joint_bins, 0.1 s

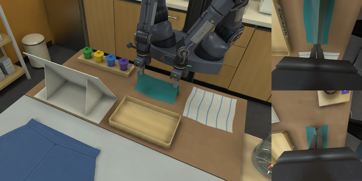R joints -36 41 -35 133 8 15 93, 320 -165 96, 0 0 -100, -100 6 0, 2. L joints -27 46 2 122 -44 28 -23, 331 39 95, 0 0 -100, -100 5 0, 2. Torso joints 586. Base. Camera 1170 180 822, -66 -30 -69, -43 90 3

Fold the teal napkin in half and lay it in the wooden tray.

116 120 118 120 124 147 132 3 134 119 136 121 137 143 116 12 128 128 128 128
